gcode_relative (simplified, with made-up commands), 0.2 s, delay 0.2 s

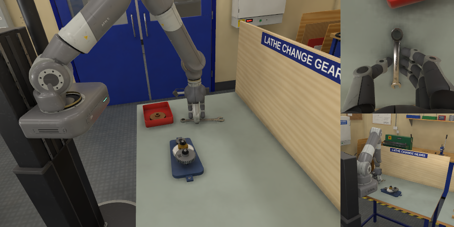R 504 312 24, 3 2 -100, -4 100 2, 21, tips 0 -25 175, 30 18 178, 0 19 178, -30 20 178. Base. Camera 544 -642 619, -15 85 -51, 99 12 -9

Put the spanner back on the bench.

G91 G1 X0.1 Y0.2 Z18.5 A0.0 B0.0 C0.0 S24.4
M100 (thumb) 0.0 -2.2 0.5
M100 (index) 0.0 3.4 0.0
M100 (middle) 0.0 3.2 -0.2
M100 (ring) 0.0 2.4 0.0
